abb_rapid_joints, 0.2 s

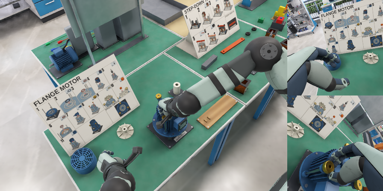R joints 120 1 61 95 71 8 17, 534 -26 185, 0 0 -100, 96 -28 0, 12, tips 3 26 103, 20 52 105, 6 49 104, -9 34 49. L joints 126 65 59 128 54 23 3, 502 225 229, 22 -46 -86, -90 -43 0, 38, tips 13 -14 104, 20 -65 106, 5 -65 106, -8 -34 56. Torso joints 747. Base. Camera 179 297 902, 53 -35 -77, -64 -76 -10
T_ROB_R: MoveAbsJ [119.7,1.0,60.5,94.6,70.7,8.3,17.5], vmax, fine, tool0;
T_ROB_R: g_MoveTo 12.4;
T_ROB_R: Set_thumb [2.6,25.5,103.0];
T_ROB_R: Set_index [20.0,52.1,104.8];
T_ROB_R: Set_middle [5.5,49.0,103.5];
T_ROB_R: Set_ring [-8.5,33.7,49.1];
T_ROB_L: MoveAbsJ [126.3,65.0,59.4,128.0,53.7,23.5,3.0], vmax, fine, tool0;
T_ROB_L: g_MoveTo 38.3;
T_ROB_L: Set_thumb [12.7,-13.8,104.5];
T_ROB_L: Set_index [20.0,-65.0,105.6];
T_ROB_L: Set_middle [4.8,-64.5,105.7];
T_ROB_L: Set_ring [-8.5,-33.6,55.5];
Set_torso [747.0];
Set_base [0.0,0.0,0.0];

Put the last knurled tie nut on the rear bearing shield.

T_ROB_R: MoveAbsJ [119.5,-0.3,60.7,93.2,71.3,7.5,18.2], vmax, fine, tool0;
T_ROB_R: g_MoveTo 15.6;
T_ROB_R: Set_thumb [7.6,24.5,103.0];
T_ROB_R: Set_index [20.0,55.1,104.7];
T_ROB_R: Set_middle [5.5,52.0,103.5];
T_ROB_R: Set_ring [-8.5,33.4,49.5];
T_ROB_L: MoveAbsJ [126.3,65.0,59.4,127.9,53.5,23.4,2.9], vmax, fine, tool0;
T_ROB_L: g_MoveTo 38.2;
T_ROB_L: Set_thumb [12.9,-14.0,104.5];
T_ROB_L: Set_middle [4.8,-64.6,105.6];
T_ROB_L: Set_ring [-8.5,-33.6,55.6];
Set_base [0.1,0.1,0.0];
